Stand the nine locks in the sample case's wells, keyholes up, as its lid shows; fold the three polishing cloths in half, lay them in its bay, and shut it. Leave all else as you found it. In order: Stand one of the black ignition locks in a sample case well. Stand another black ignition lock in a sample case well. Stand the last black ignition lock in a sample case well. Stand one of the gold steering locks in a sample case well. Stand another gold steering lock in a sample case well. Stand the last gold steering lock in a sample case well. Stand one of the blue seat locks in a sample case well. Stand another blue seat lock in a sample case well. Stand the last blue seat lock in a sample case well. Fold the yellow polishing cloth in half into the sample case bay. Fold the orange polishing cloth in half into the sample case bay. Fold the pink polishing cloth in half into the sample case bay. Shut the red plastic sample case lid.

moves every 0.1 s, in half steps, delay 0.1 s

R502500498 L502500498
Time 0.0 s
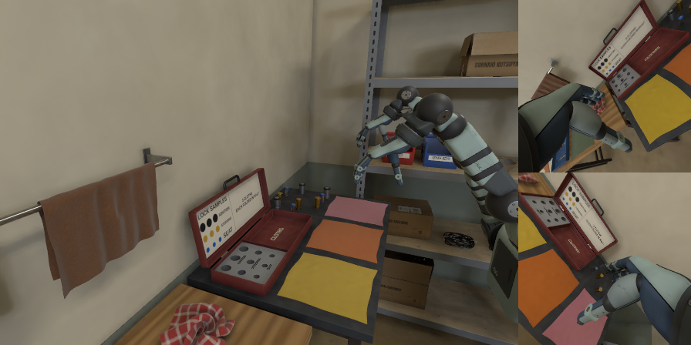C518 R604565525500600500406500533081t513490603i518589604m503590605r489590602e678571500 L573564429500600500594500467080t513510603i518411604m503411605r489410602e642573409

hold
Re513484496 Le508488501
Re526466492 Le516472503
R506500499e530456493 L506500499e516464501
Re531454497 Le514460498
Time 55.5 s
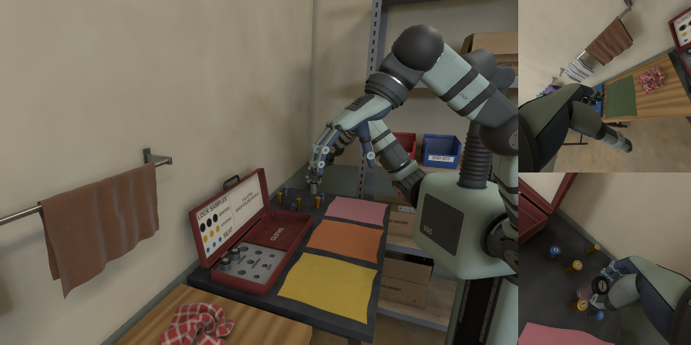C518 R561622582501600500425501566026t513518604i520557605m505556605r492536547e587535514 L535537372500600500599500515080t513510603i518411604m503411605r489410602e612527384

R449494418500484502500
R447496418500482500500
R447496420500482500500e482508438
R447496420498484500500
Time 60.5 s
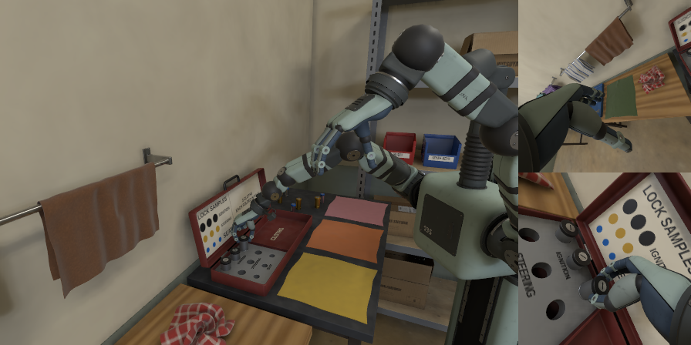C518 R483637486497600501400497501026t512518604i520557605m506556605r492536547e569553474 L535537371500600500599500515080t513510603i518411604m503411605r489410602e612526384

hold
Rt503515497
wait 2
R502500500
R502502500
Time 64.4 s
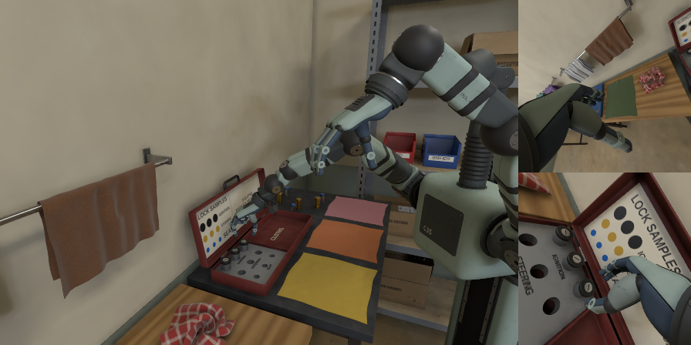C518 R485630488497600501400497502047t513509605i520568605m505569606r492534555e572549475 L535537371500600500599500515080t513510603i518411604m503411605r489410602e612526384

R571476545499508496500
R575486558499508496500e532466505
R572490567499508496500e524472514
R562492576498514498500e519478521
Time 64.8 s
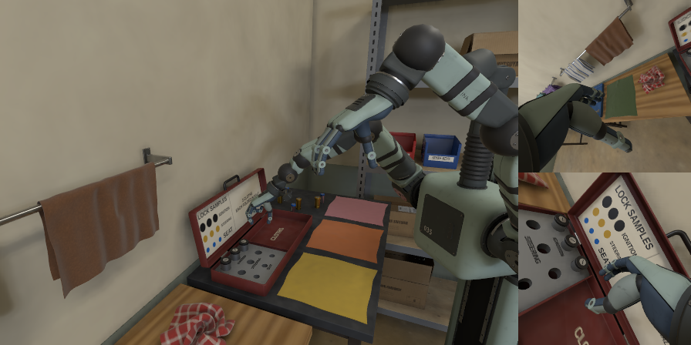C518 R500625498499600500400499507047t513510605i520568605m505569606r492534555e580540475 L535537371500600500599500515080t513510603i518411604m503411605r489410602e612526384

R551494580500522500500
R546496585500522498500
R544496587500520498500
R542498586500518500500
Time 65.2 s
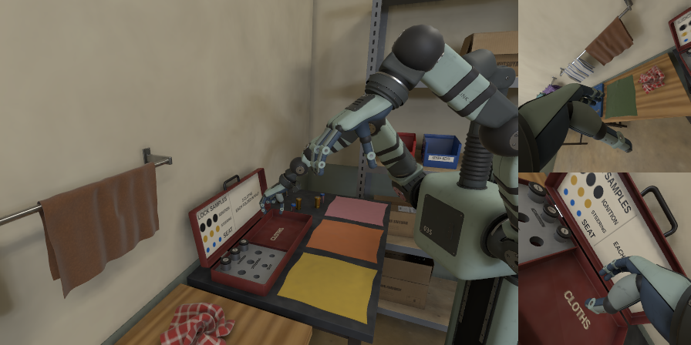C518 R511624516500600500402501522047t513510605i520568605m505569606r492534555e584535481 L535537371500600500599500515080t513510603i518411604m503411605r489410602e612527384

R542498588500518500500
R544496589500520500500
R544496587502520500500
R542496586502518500500
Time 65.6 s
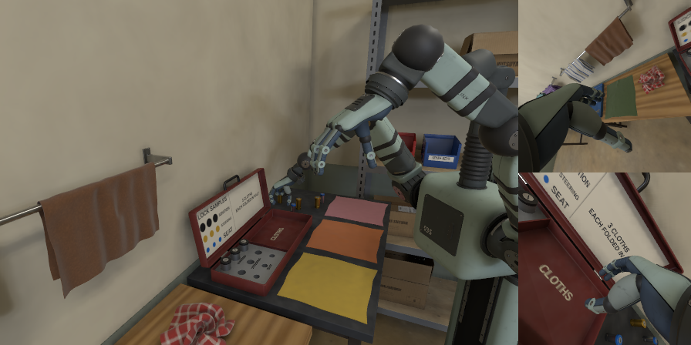C518 R521624536500600500407500536047t513510605i520568605m505569606r492534555e585533490 L535537372500600500599500515080t513510603i518411604m503411605r489410602e612527384

R542496586500518500500
R540496586500520500500
R535498589500520500500
R525500592502518500500
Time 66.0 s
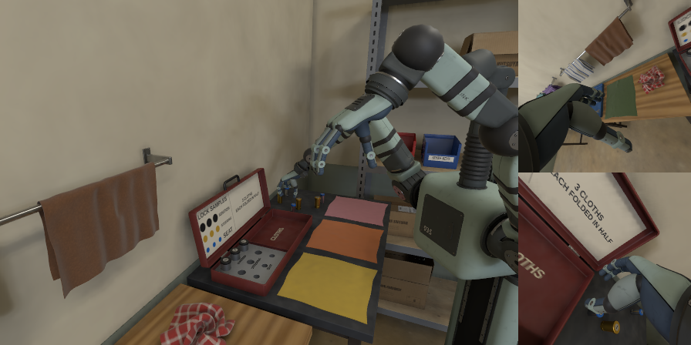C518 R530624556500600500413500550047t513510605i520568605m505569606r492534555e587532500 L535537372500600500599500515080t513510603i518411604m503411605r489410602e612527384

R514502594502518500500
R500504593500516500500
R488504593500514500500
R482506592500512500500
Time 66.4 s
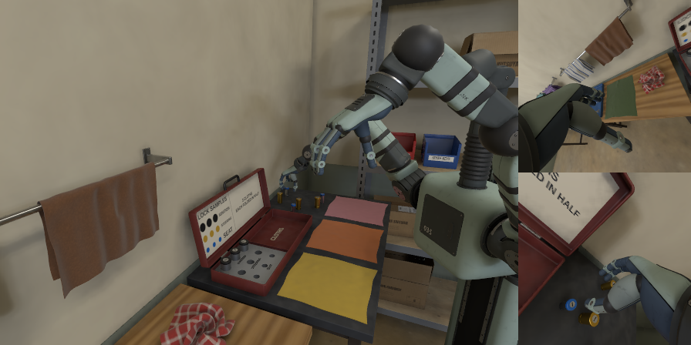C518 R531625577501600500420501560047t513510605i520568605m505569606r492534555e586536513 L535537372500600500599500515080t513510603i518411604m503411605r489410602e612527384

R481506586502512500500
R480506580502512500500
R482506570502512500500
R486514556502510502500
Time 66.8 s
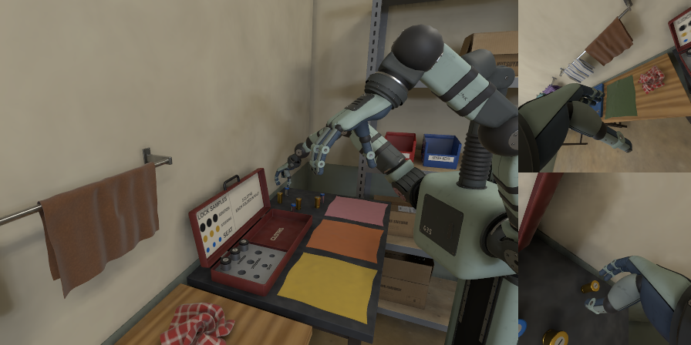C518 R527627596501600500426501567047t513510605i520568605m505569606r492534555e583546527 L535537372500600500599500515080t513510603i518411604m503411605r489410602e612527384

R491524541500506502500
R496530524
R498530510
R500522502
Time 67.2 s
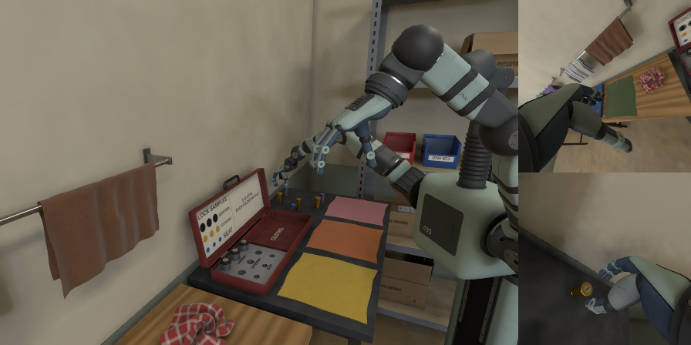C518 R525633604501600499429501570047t513510605i520568605m505569606r492534555e581554535 L535537372500600500599500515080t513510603i518411604m503411605r489410602e612527384

R502514500
R502504498
hold
hold
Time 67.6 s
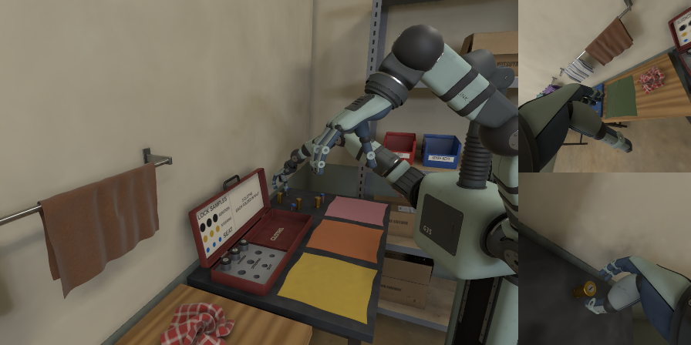C518 R525636605501600500429501570047t513510605i520568605m505569606r492534555e580557536 L535537372500600500599500515080t513510603i518411604m503411605r489410602e612527384

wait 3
R501496496
hold
R503498496
hold
hold
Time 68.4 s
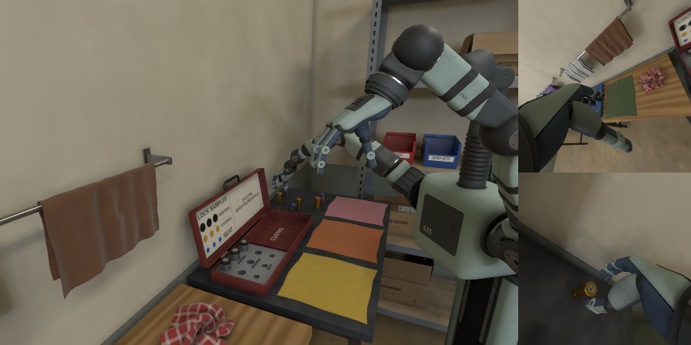C518 R524636604501600500429501570047t513510605i520568605m505569606r492534555e580556535 L535537372500600500599500515080t513510603i518411604m503411605r489410602e612527384

R502500498
R502506498
R503514496
R503520496
R502522498
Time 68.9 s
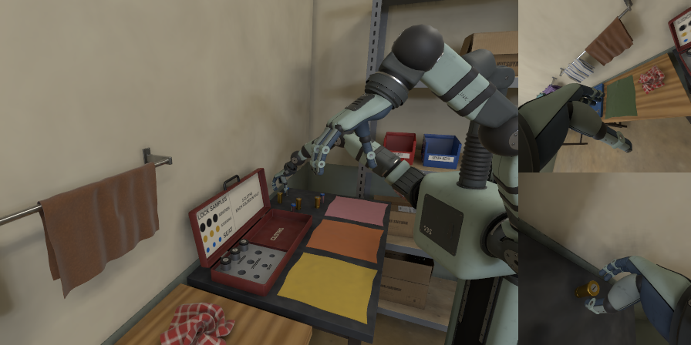C518 R524638604501600500429501570047t513510605i520568605m505569606r492534555e580557536 L535537372500600500599500515080t513510603i518411604m503411605r489410602e612527384

R502522498
R502516498
R504510499
R502502498
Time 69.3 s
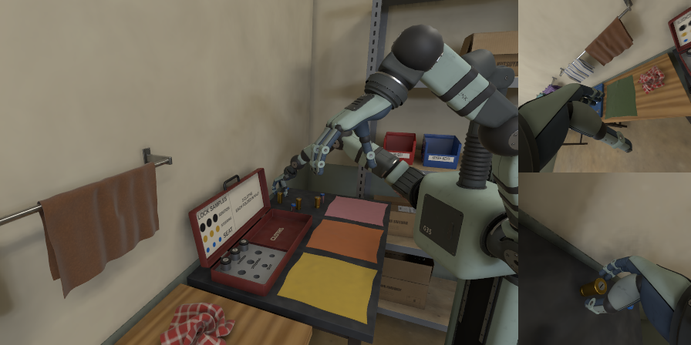C518 R524643604501600500429501570047t513510605i520568605m505569606r492534555e579560537 L534537372500600500599500515080t513510603i518411604m503411605r489410602e612527384

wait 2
Rt500502500i500498500m500498500
Rt500505500i500495500m500495500
Rm500495500
Rt500505500i500495500m500494500
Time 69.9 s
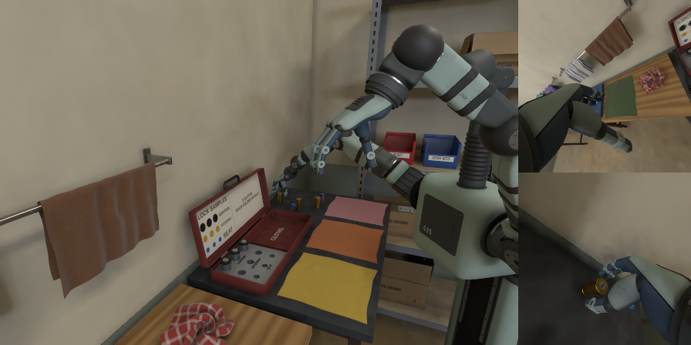C518 R524643604501600500429501570043t513511605i520567605m505567606r492534555e579560537 L535537372500600500599500515080t513510603i518411604m503411605r489410602e612527384

Rt500504500i500494500m500494500
Rt500504500i500494500m500494500
Rt500504500i500494500m500494500
Rt499504500i500494500m500494500
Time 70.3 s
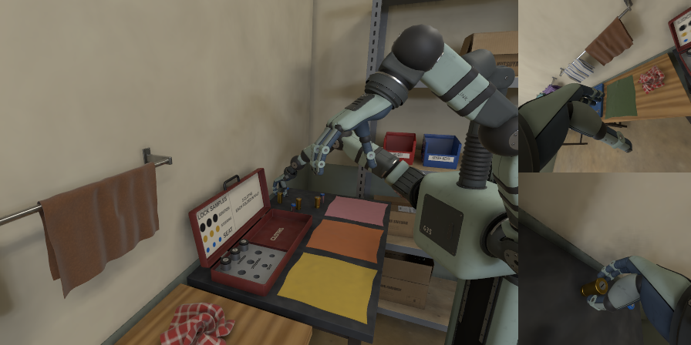C518 R524643604501600500429501570031t513516605i520560606m505560606r492534555e579560537 L535537372500600500599500515080t513510603i518411604m503411605r489410602e612527384

Rt499505500i500494500m500494500
Rt500505500i500494500m500494500
Rt500505500i500494500m500496500
Rt500504499i499498499m500498499
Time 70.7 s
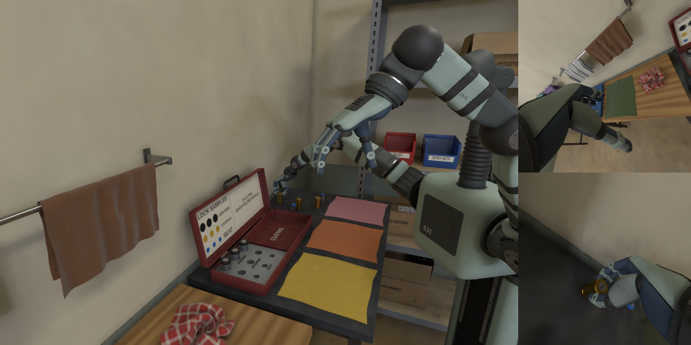C518 R524643604501600500429501570021t512520605i521554606m505554606r492534555e579560537 L535537372500600500599500515080t513510603i518411604m503411605r489410602e612527384

Rt501509497i499496498m500496497r500500498
Rt501514496i498495498m500494497
Ri499494498r500500497
Ri499493498m500493497
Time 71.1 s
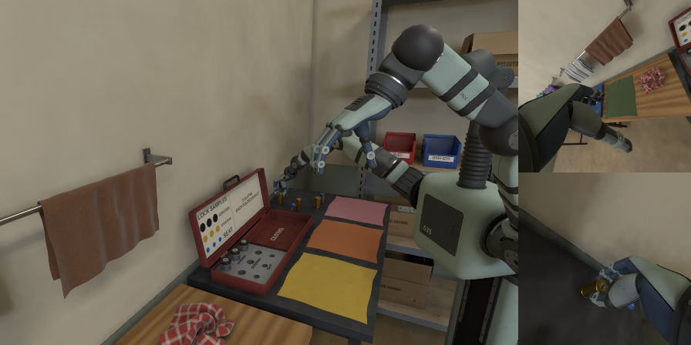C518 R524643604501600500429501570018t513522604i520552605m505553605r492534554e579560537 L535537372500600500599500515080t513510603i518411604m503411605r489410602e612527384

Rr500500498
Rr500500498
Rr500500498
hold
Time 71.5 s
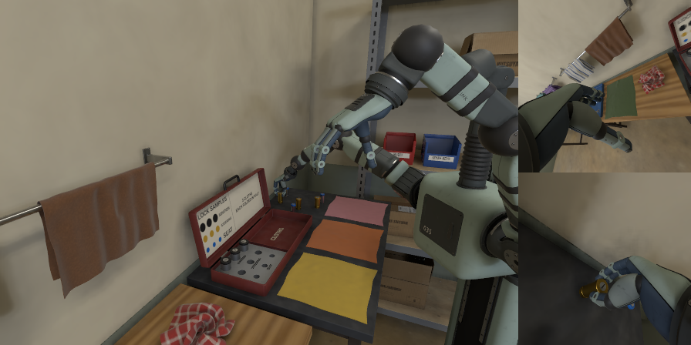C518 R524643604501600500429501570017t513522604i520552605m505553605r492534551e579560537 L535537372500600500599500515080t513510603i518411604m503411605r489410602e612527384

R502488498t501512497r500500498
R502478498
R503464496
R505448497r500501498
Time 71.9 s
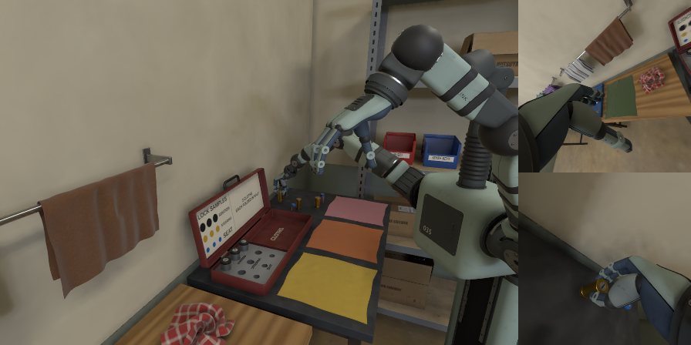C518 R524640604501600500429501570017t513522604i521552605m505553605r492534549e579559536 L534537372500600500599500515080t513510603i518411604m503411605r489410602e612527384

R504432499
R504422490
R513436462500494500500e508454463
R524454431500488500500r499501499
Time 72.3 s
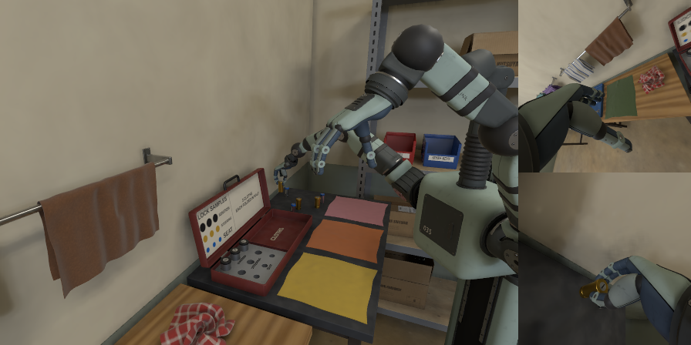C518 R525626602500600500428500570017t513522604i520552605m505553605r492535548e582552534 L535537372500600500599500515080t513510603i518411604m503411605r489410602e612527384

R529470412500484500500
R530482406500484500500
R529488402500484500500
R525492401500484500500
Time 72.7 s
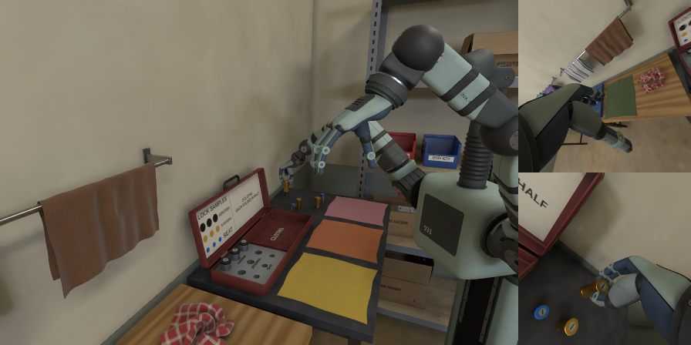C518 R531621583500600500421500561017t513522604i520552605m505553605r491536547e585539520 L535537371500600500599500515080t513510603i518411604m503411605r489410602e612527384

R513492403500484498500
R499492402500484498500
R484496402500480500500
R474498402500476502500
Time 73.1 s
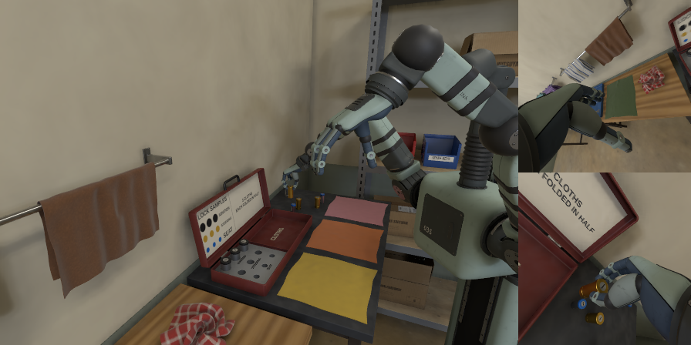C518 R532620561500600501414500550017t513522604i520552605m505553605r491536547e588532505 L535537372500600500599500515080t513510603i518411604m503411605r489410602e612527384

R468498405500476502500
R463498408500478500500
R461500410500480500500e486508451
R461500408500480500500
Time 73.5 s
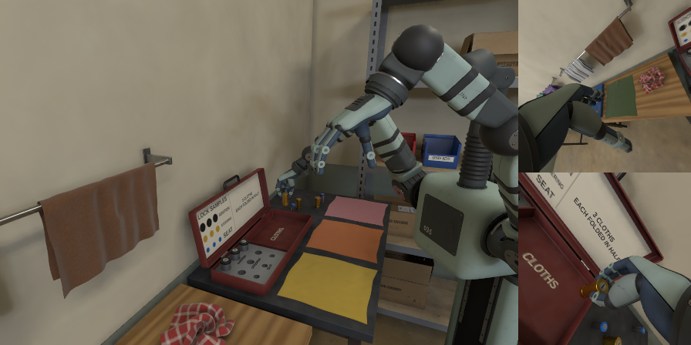C518 R524620541499600501406499534017t513522604i520552605m505553605r491536547e588531495 L535537372500600500599500515080t513510603i518411604m503411605r489410602e612527384

R461500408500480502500
R461498408500480502500
R463498410500480502500
R463498408500480502500
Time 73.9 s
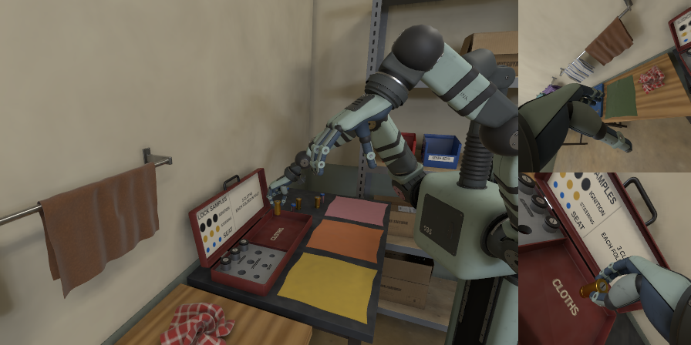C518 R514620520498600501402498519017t513522604i520552605m505553605r491536547e586532484 L535537371500600500599500515080t513510603i518411604m503411605r489410602e612526384

R461500408500480502500
R461500408500478500500
R461500408500478500500
R461500410502480502500e489514482
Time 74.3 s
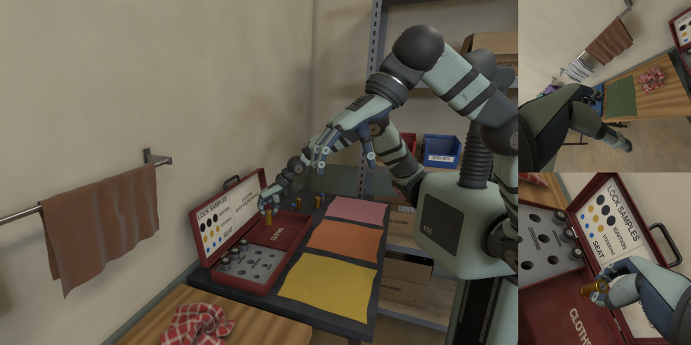C518 R505620500498600501400498503017t513522604i520552605m505553605r491536547e585535477 L535537371500600500599500515080t513510603i518411604m503411605r489410602e612526384

R461498410502480502500e490514490
R461498408500480502500e486514500
R463498410500480502500e480518497
R462498412500480502500
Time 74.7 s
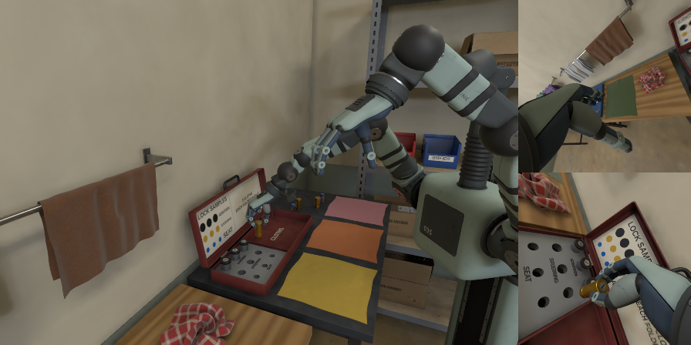C518 R495620480497600501401497488017t513522604i520552605m505553605r491536547e583538474 L535537371500600500599500515080t513510603i518411604m503411605r489410602e612527384

R464500415500480502500
R465500419500482502500
R470500430500482502500
R476502441500484502500
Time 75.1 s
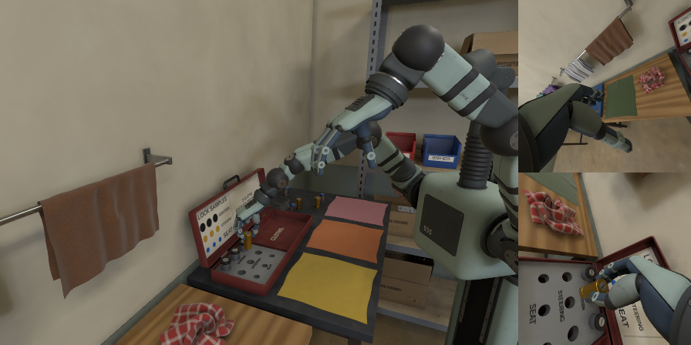C518 R487621461496600501404496473017t513522604i520552605m505553605r491536547e578544471 L534537371500600500599500515080t513510603i518411604m503411605r489410602e612527384

R483518456500490502500
R491534472
R496540487
R500538498
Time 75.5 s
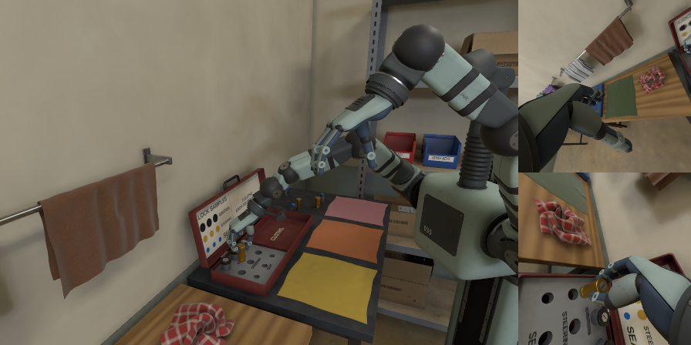C518 R483626452495600501406496467017t513522604i520552605m505553605r491536547e574550468 L535537371500600500599500515080t513510603i518411604m503411605r489410602e612527384

R502532502
R502526500
R502518500e488510508
R504510501e490506512
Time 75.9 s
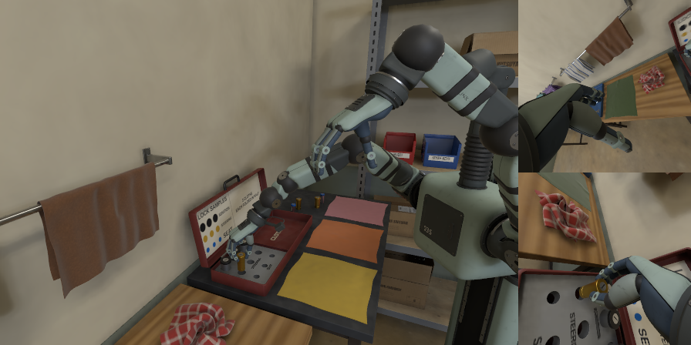C518 R483633452495600501406495467017t513522604i520552605m505553605r491536547e571554468 L535537371500600500599500515080t513510603i518411604m503411605r489410602e612527384

hold
R502498500
R502498500
hold
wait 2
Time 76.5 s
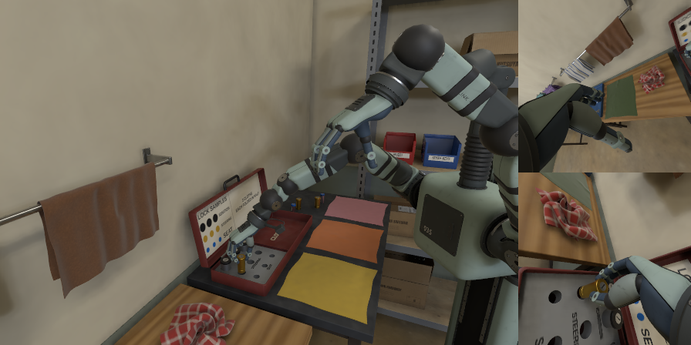C518 R483635452495600501406495467017t513522604i520552605m505553605r491536547e571554469 L535537371500600500599500515080t513510603i518411604m503411605r489410602e612527384

R504498503
hold
R502498502
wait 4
R502500500
R502502500498500498500
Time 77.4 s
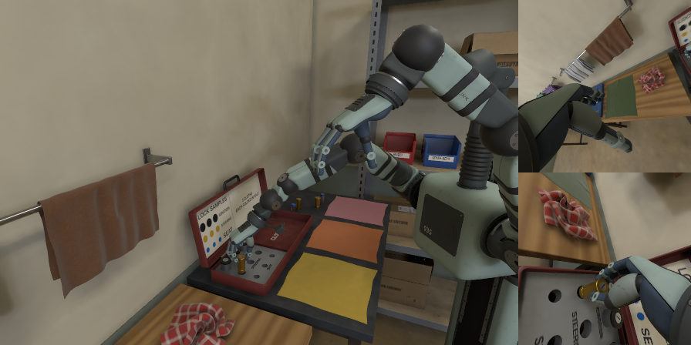C518 R483635453495600501406495467017t513522604i520552605m505553605r491536547e571554469 L535537371500600500599500515080t513510603i518411604m503411605r489410602e612527384

R502504500m499494498
R502502500500500500500
R502502500
R504502501
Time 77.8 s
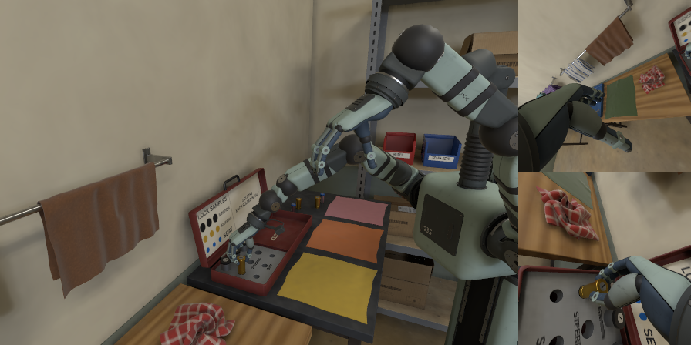C518 R483636453496600500406496467017t513522604i520552605m505553605r491536547e570555470 L534537371500600500599500515080t513510603i518411604m503411605r489410602e612527384

R504504501
R502506500
R502506500
R502502500
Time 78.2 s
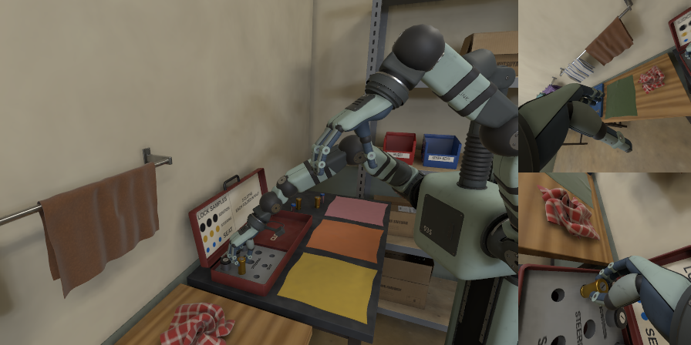C518 R483637453496600501406496467017t513522604i520552605m505553605r491536547e570555469 L535537371500600500599500515080t513510603i518411604m503411605r489410602e612527384

hold
hold
R502500500
R502504500
R502508502
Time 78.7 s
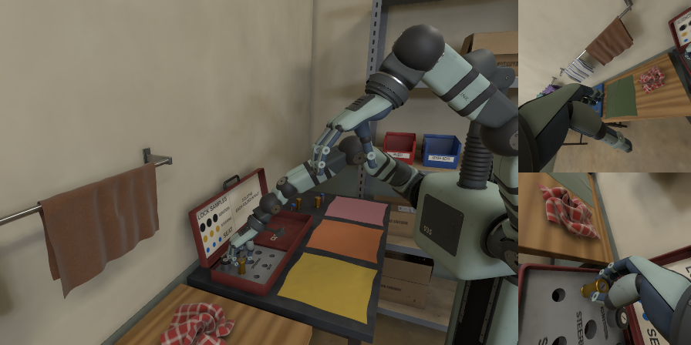C518 R483638452496600501406496467017t513522604i520552605m505553605r491536547e569556469 L535537371500600500599500515080t513510603i518411604m503411605r489410602e612527384

R502510502
R502510500
R502510500
R504506501
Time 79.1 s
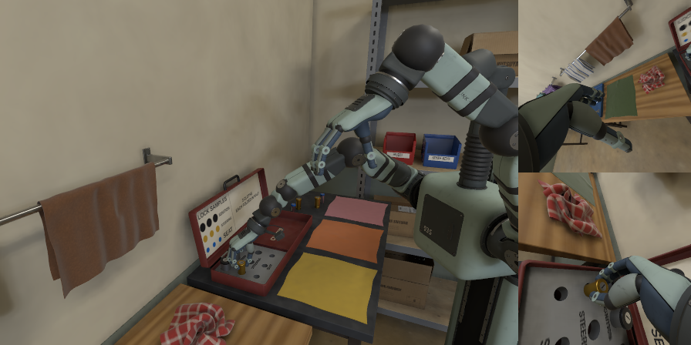C518 R483641453496600501406496467017t513522604i520552605m505553605r491536547e569557469 L535537371500600500599500515080t513510603i518411604m503411605r489410602e612527384

R504504501
hold
hold
Rt500509498i499495499m500496499
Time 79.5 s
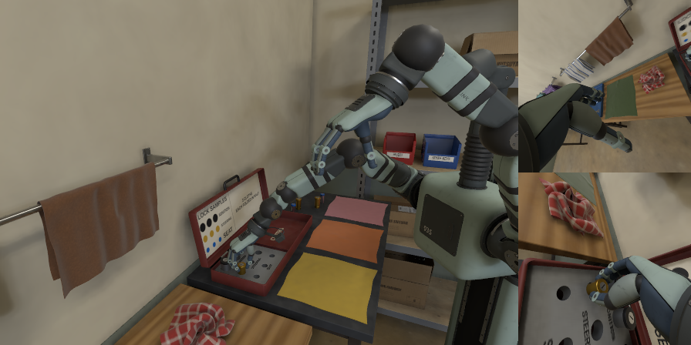C518 R483642453496600501406496467017t513522604i520552605m505552605r491536547e568558469 L535537371500600500599500515080t513510603i518411604m503411605r489410602e612527384

Rt500503500i500498500m500499500
Rt500499500i500501500m500501500
hold
Rt500499500i500501500m500501500
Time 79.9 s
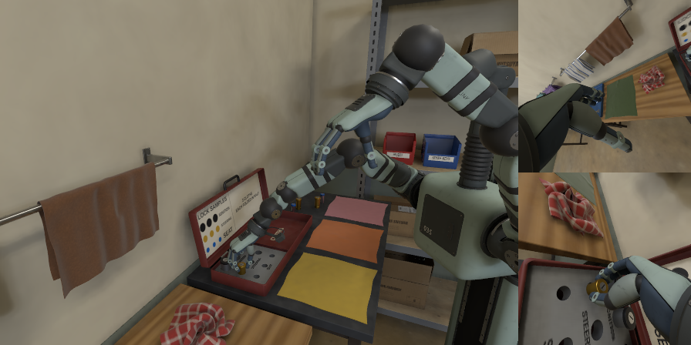C518 R483642453496600501406496467020t512521604i521553606m505554606r491536547e568558469 L535537371500600500599500515080t513510603i518411604m503411605r489410602e612527384

Ri500501500m500501500
Rt500497500i500503500m500503500
Rt500494500i500509500m500508500r500499502
Rt500492500i500511500m500510500r500499504
Rt500495500i499508500r500500505
Rt500498500r501499505
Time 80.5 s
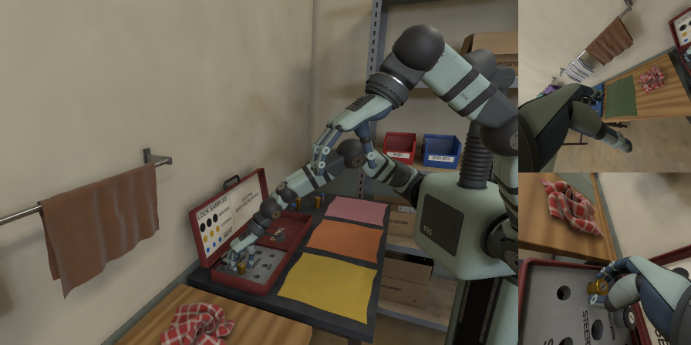C518 R483642453496600501406496467033t512516604i521561606m505561606r491535548e568558469 L535537371500600500599500515080t513510603i518411604m503411605r489410602e612527384

Rm501501500r501499504
Rr500499503
Rr500499502
Rr500500502
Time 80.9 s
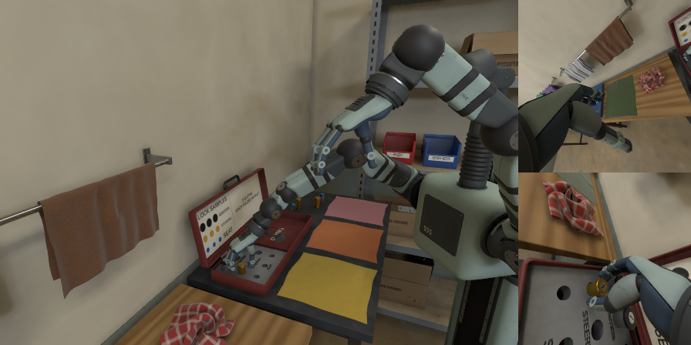C518 R483642453496600501406496467038t512513604i520564606m506565606r491534555e568558469 L535537371500600500599500515080t513510603i518411604m503411605r489410602e612527384

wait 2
R502490500t500498500i500503500m500503500
R502480500
R504468501
R506456503
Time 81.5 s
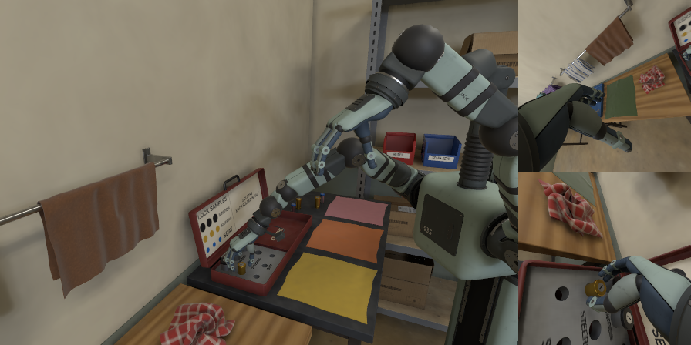C518 R483640453496600501406496467041t512512604i520566606m506567606r492534556e569557469 L535537371500600500599500515080t513510603i518411604m503411605r489410602e612527384

R510446514500502500500
R516446527500504500500
R525464553500512500500
R536486575500518498500
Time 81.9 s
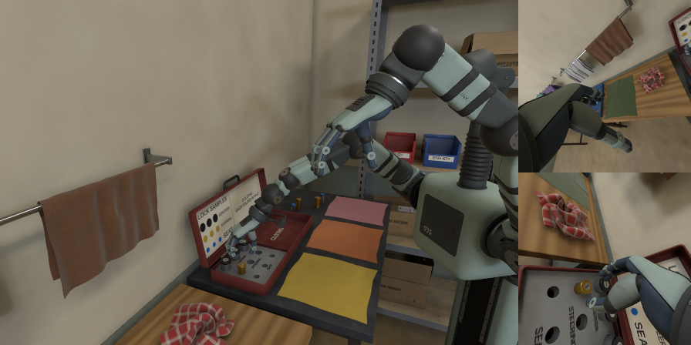C518 R485630455496600501405496469043t512512604i520567606m506568606r492534556e573550471 L535537371500600500599500515080t513510603i518411604m503411605r489410602e612527384

R542496588500520498500
R542498588500520500500
R542498588498520500500
R544498589498520498500
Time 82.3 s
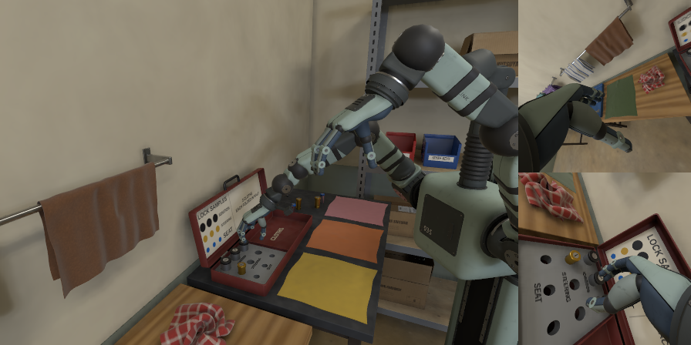C518 R493628473496600501401496483043t512512604i520567606m506568606r492534556e578542475 L535537371500600500599500515080t513510603i518411604m503411605r489410602e612527384

R543498591500520498500
R542498588500520500500
R542498586500520500500
R542498588500520498500
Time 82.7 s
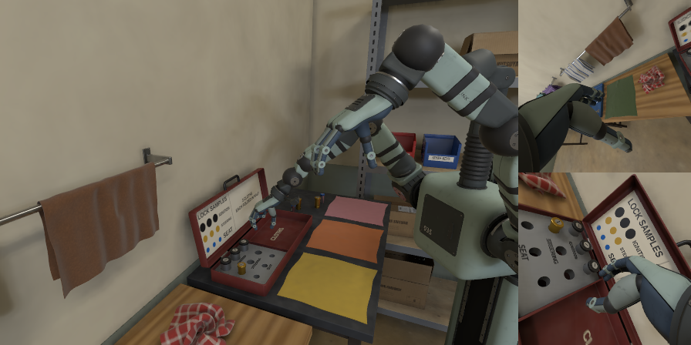C518 R502628493497600500400497499043t512512604i520567606m506568606r492534556e582536482 L535537371500600500599500515080t513510603i518411604m503411605r489410602e612527384

R543498591500520498500
R542498588500520500500e507490528
R542498586500520500500
R542498586500520498500
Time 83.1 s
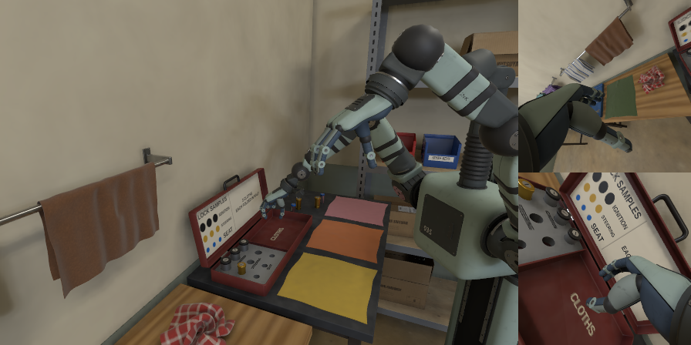C518 R512628513498600501401497514043t512512604i520567606m506568606r492534556e585533489 L535537372500600500599500515080t513510603i518411604m503411605r489410602e612527384

R544496589500520498500
R542496588500520500500
R542498588500520500500
R544498589500520498500
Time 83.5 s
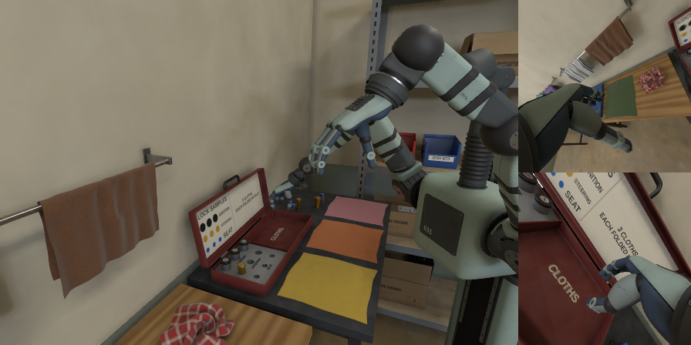C518 R521627533498600501404498529043t512512604i520567606m506568606r492534556e588531498 L535537372500600500599500515080t513510603i518411604m503411605r489410602e612526384

R542498586500520498500
R542496586500522500500
R542496586500520500500
R544496589500520500500
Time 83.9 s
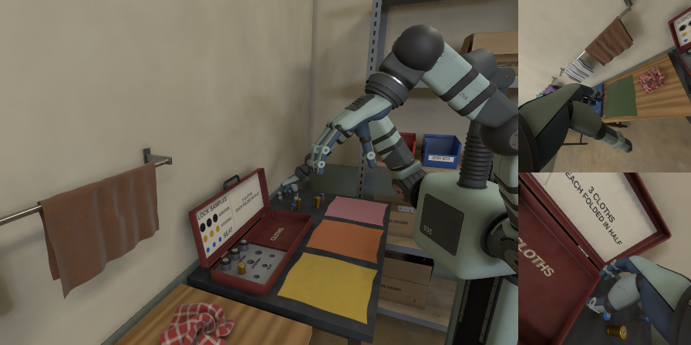C518 R530628552499600500410499544043t512512604i520567606m506568606r492534556e591531508 L535537372500600500599500515080t513510603i518411604m503411605r489410602e612526384

R542498586500520500500
R541498582500520498500
R536498573500520498500
R530500562500518500500
